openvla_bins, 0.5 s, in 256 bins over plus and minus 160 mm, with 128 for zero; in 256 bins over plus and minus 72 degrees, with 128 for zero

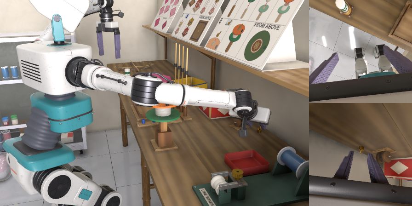R 394 83 1104, 48 33 81, -82 -17 55, 40. L -233 -251 1491, 2 94 34, 71 22 -67, 128. Base. Camera 514, -2 -94 -34

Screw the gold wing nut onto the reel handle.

144 136 155 128 128 128 79 128 128 128 128 128 128 255 128 128 128
